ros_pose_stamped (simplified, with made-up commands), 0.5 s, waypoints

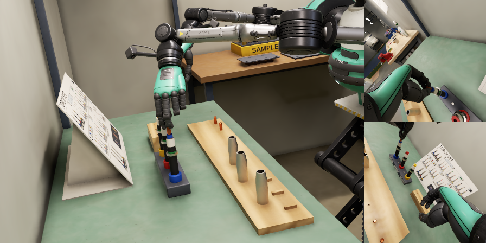R 530 -288 184, 0 0 -100, 86 50 0, 17, tips 15 31 124, 24 63 126, 6 63 125, -10 40 66, -21 39 59. L 648 88 172, 0 1 -100, -31 -95 -1, 1, tips 15 -40 124, 24 -54 125, 7 -57 126, -10 -40 65, -22 -39 59. Base. Camera 774 1106 519, -15 -93 -32, -97 20 -12
right_pose: {position: {x: 0.5298, y: -0.2876, z: 0.1835}, orientation: {x: 0.499, y: 0.867, z: -0.002, w: 0.000}}
right_gripper: {position: 0.0174}
right_thumb: {thumb_x: 0.0151, thumb_y: 0.0307, thumb_z: 0.1243}
right_index: {index_x: 0.0242, index_y: 0.0632, index_z: 0.1256}
right_middle: {middle_x: 0.0062, middle_y: 0.0629, middle_z: 0.1250}
right_ring: {ring_x: -0.0099, ring_y: 0.0401, ring_z: 0.0660}
right_little: {little_x: -0.0215, little_y: 0.0389, little_z: 0.0592}
left_pose: {position: {x: 0.6484, y: 0.0885, z: 0.1724}, orientation: {x: -0.988, y: 0.157, z: 0.001, w: 0.005}}
left_gripper: {position: 0.0008}
left_thumb: {thumb_x: 0.0150, thumb_y: -0.0397, thumb_z: 0.1240}
left_index: {index_x: 0.0237, index_y: -0.0541, index_z: 0.1253}
left_middle: {middle_x: 0.0067, middle_y: -0.0568, middle_z: 0.1256}
left_ring: {ring_x: -0.0101, ring_y: -0.0403, ring_z: 0.0651}
left_little: {little_x: -0.0215, little_y: -0.0390, little_z: 0.0588}
base: {forward: 0.0000, left: 0.0000, turn_left: 0.000}

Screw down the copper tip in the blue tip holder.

right_pose: {position: {x: 0.5294, y: -0.2879, z: 0.1836}, orientation: {x: 0.499, y: 0.867, z: -0.001, w: 0.000}}
right_gripper: {position: 0.0170}
right_thumb: {thumb_x: 0.0151, thumb_y: 0.0306, thumb_z: 0.1243}
right_index: {index_x: 0.0241, index_y: 0.0639, index_z: 0.1256}
right_middle: {middle_x: 0.0061, middle_y: 0.0627, middle_z: 0.1251}
right_ring: {ring_x: -0.0099, ring_y: 0.0399, ring_z: 0.0655}
right_little: {little_x: -0.0210, little_y: 0.0391, little_z: 0.0592}
left_pose: {position: {x: 0.6470, y: 0.0886, z: 0.1709}, orientation: {x: -0.885, y: 0.466, z: 0.006, w: 0.006}}
left_gripper: {position: 0.0000}
left_thumb: {thumb_x: 0.0156, thumb_y: -0.0476, thumb_z: 0.1212}
left_index: {index_x: 0.0227, index_y: -0.0493, index_z: 0.1232}
left_middle: {middle_x: 0.0055, middle_y: -0.0496, middle_z: 0.1225}
left_ring: {ring_x: -0.0100, ring_y: -0.0403, ring_z: 0.0596}
left_little: {little_x: -0.0206, little_y: -0.0396, little_z: 0.0549}
base: {forward: 0.0000, left: -0.0001, turn_left: 0.000}
